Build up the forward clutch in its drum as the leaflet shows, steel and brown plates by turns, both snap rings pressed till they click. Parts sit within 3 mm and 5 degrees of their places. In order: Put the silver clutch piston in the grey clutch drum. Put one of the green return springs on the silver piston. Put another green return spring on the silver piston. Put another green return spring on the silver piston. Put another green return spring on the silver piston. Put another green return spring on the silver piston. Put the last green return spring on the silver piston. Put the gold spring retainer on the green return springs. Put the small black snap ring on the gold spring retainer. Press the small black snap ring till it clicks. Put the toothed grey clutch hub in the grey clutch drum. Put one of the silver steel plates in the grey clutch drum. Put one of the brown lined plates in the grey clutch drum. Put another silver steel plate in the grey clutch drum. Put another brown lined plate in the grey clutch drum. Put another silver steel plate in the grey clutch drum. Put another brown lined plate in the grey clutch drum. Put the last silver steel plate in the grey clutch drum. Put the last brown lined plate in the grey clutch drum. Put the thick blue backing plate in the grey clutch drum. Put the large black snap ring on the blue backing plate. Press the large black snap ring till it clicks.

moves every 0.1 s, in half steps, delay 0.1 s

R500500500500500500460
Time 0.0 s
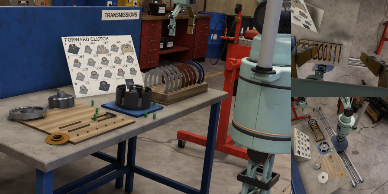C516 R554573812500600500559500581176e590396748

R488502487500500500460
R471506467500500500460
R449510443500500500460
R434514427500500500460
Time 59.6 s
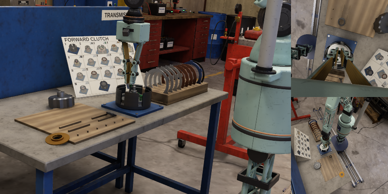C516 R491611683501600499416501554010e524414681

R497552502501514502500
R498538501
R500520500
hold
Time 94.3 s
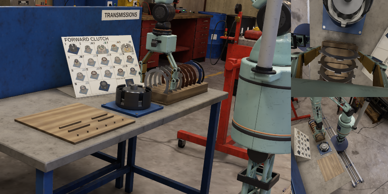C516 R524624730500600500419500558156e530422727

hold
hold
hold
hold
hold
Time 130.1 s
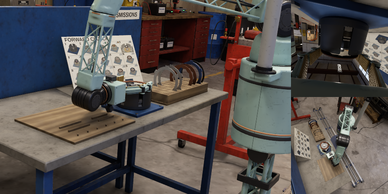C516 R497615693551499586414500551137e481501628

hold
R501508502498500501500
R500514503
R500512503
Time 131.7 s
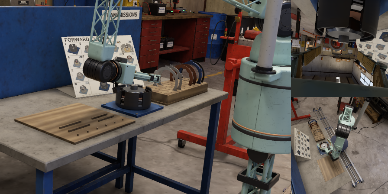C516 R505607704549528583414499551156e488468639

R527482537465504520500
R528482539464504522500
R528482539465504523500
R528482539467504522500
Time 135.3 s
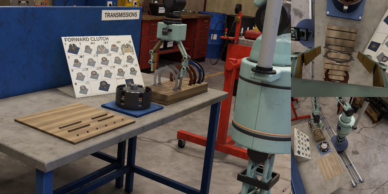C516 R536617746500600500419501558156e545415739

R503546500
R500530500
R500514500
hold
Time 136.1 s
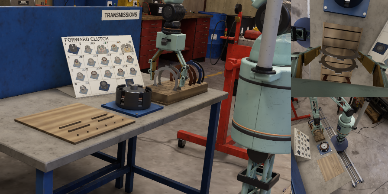C516 R536624746500600500419500558153e540421743

hold
hold
hold
R497494500
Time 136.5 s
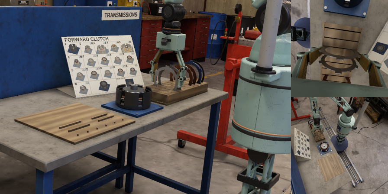C516 R536624746500600500419500558139e540421743

R497470500
R500442500
R500412497
R495402494
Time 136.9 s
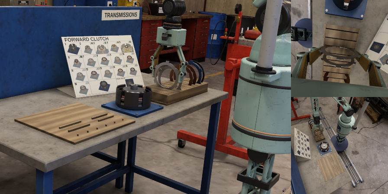C516 R536613746499600500419499558139e548411736

R493432488502500496500
R491472487505500494500
R485498486507500492500
R488498484508500494500
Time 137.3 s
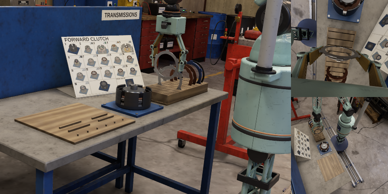C516 R534604743503600503419501558139e552404727

R488496484508500497500
R488496484508500497500
R490498483506500495500
R490498483508500494500
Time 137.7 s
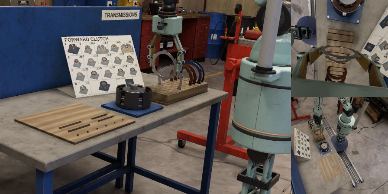C516 R531603740506599509419500558139e548404720

R486498481512500489500
R481500474519500486500
R478500469524500482500
R475500469529500481500
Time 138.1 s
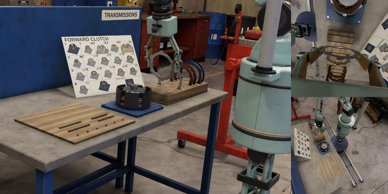C516 R528603735515597521419500559139e539406708

R474500467529498479500
R473502463531498478500
R472504459532500476500
R469506458533500478500
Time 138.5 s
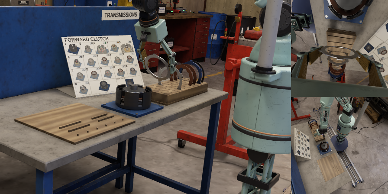C516 R522604727530586541419500559139e523416689

R470506460532498476500
R470506460532498476500
R470506460533500478500
R471506457533500478500
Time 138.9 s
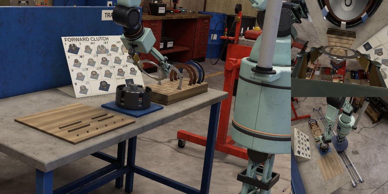C516 R516605719543568559419500559139e506432669

R472506459532498476500
R472508459532498476500
R470510460532498476500
R472510459532498476500
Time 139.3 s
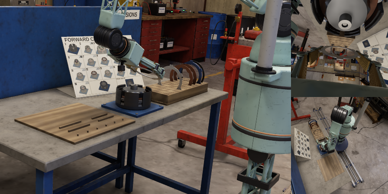C516 R509606710553544573419500559139e493453652

R470512460532498476500
R472514461532500476500
R472514461534500475500
R469520458531498478500
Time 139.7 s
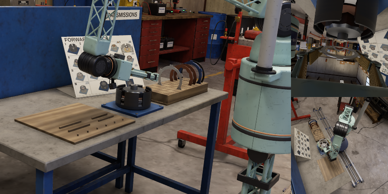C516 R503608701558518579419500559139e484479640

R470526455527498480500
R478532467519498486500
R488532484
R496522498
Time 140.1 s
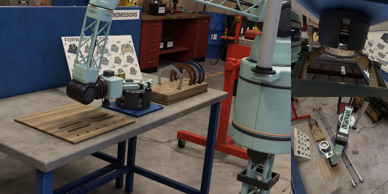C516 R498614693558499581419500558139e480500632

R500510503
R501502502498500501500
hold
hold
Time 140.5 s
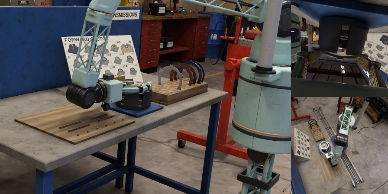C516 R498615693558500581419500558139e480501632

R500508503
R500514503498502501500
R500512503
R501504502500502500510
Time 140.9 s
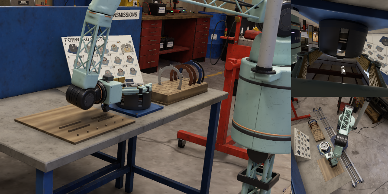C516 R498617693559501581419500559139e479503633

hold
R500500500
hold
hold
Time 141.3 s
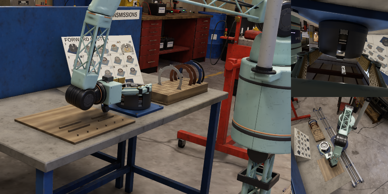C516 R498617694559501580420500559139e479503633

hold
hold
hold
R501498502500500500506
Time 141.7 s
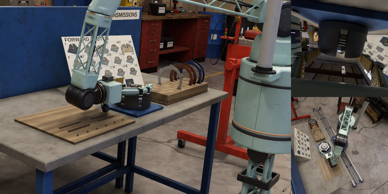C516 R498617694559501580420500559152e479503633

R508482511498500501500
R519466526495500504500
R534460550487500509500
R546466566479500515500
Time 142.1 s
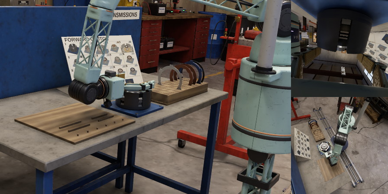C516 R502612699559505581419500559155e480492637

R548472569473502520500
R545478561468502521500
R540482558467502522500
R541482559468502524500
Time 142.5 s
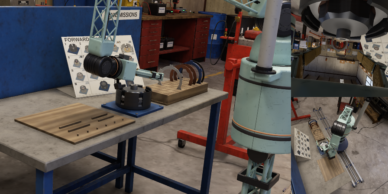C516 R511607713556529577419501559155e487466651

R539484560468502524500
R542484561468502524500
R542484561468500524500
R542484561468500524500
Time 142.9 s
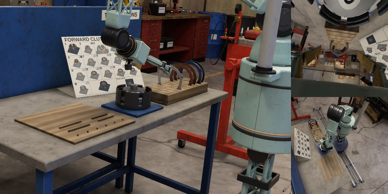C516 R520604726549555568419500558155e500441669

R542486561468502524500
R542486561469502522500
R542486561470500520500
R543486558471500521500
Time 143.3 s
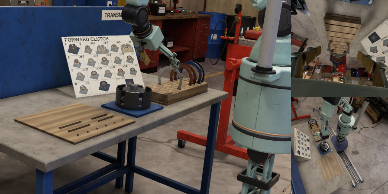C516 R529601739539575553419501559155e518421690

R540486555473500520500
R537488550474500519500
R534490550476500518500
R534490550477502517500
